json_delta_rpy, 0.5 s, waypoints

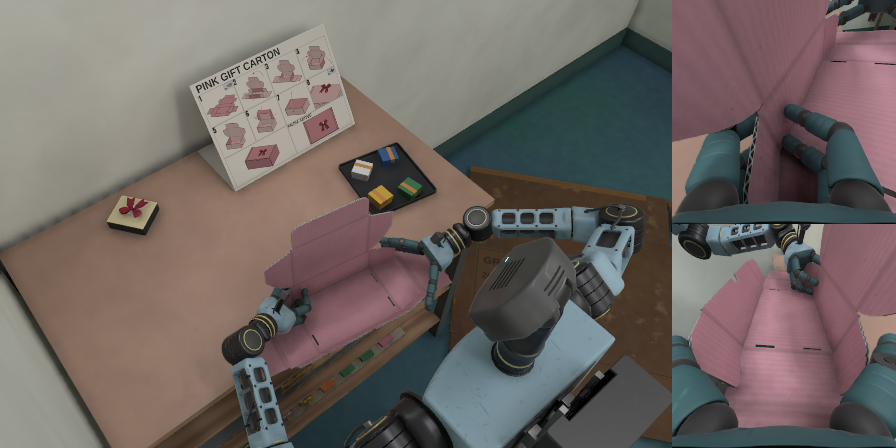R 401 -124 845, 16 93 -34, 99 -14 10, 112, tips 19 -96 112, 19 94 113, -19 95 113, -19 -95 113. L 516 89 828, 31 -86 -41, -95 -26 -18, 1, tips 19 7 127, 19 -10 128, -19 -11 128, -19 5 125. Base. Camera -102 502 2072, 46 -39 -79, -63 -78 2

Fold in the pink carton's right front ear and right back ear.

{"right": {"position": {"x": 1.8, "y": 1.0, "z": -1.3}, "rotation": {"roll": -0.1, "pitch": -0.1, "yaw": -0.2}, "thumb": {"thumb_x": -1.0, "thumb_y": 3.1, "thumb_z": 3.1}, "index": {"index_x": 0.0, "index_y": 0.1, "index_z": -0.1}, "middle": {"middle_x": 0.5, "middle_y": -4.7, "middle_z": 4.6}, "ring": {"ring_x": 0.0, "ring_y": 25.4, "ring_z": 17.7}}, "left": {"position": {"x": 0.5, "y": -0.9, "z": -9.5}, "rotation": {"roll": 0.2, "pitch": 0.4, "yaw": 0.1}, "grip": 0.00, "thumb": {"thumb_x": 0.0, "thumb_y": -0.4, "thumb_z": 0.0}, "index": {"index_x": 0.0, "index_y": 6.0, "index_z": -2.5}, "middle": {"middle_x": 0.0, "middle_y": 6.1, "middle_z": -2.4}, "ring": {"ring_x": 0.0, "ring_y": -2.5, "ring_z": 0.4}}}
